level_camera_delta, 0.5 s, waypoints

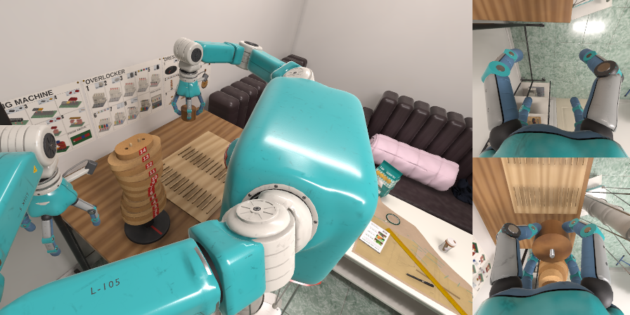R -108 490 796, 1 100 -1, 20 -1 -98, 46, tips 0 -29 122, 30 0 123, 0 31 122, -29 0 122. L -301 501 312, -2 100 1, 98 1 21, 107, tips 0 60 123, 60 0 123, 0 -60 123, -61 0 123. Base. Camera 917, 9 65 76, 99 -13 0

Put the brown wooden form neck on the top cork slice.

R426440390500500500486t500534479i453500465m500453466r546500466 L500500500500500500499t500500500i500500500m500500500r500500500 B500500500
